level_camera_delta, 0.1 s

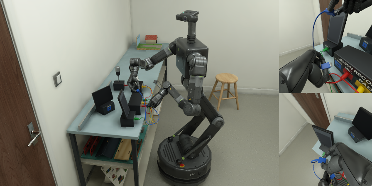R -57 833 1604, 51 60 -62, -85 48 -23, 6, tips 15 33 124, 17 62 125, 7 45 62, -10 43 55, -22 42 51. L 23 1010 1636, -56 82 9, 39 17 90, 5, tips 16 -33 106, 19 -61 109, 7 -45 63, -10 -43 56, -22 -41 51. Base. Camera 1078, -2 47 88, 100 5 0

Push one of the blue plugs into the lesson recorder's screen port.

R496543499499496500494t504512496i500488496m500500500r500500500l500500500 L502517500508489492495t503478485i505524483m500500500r500500500l501501501 B500500500
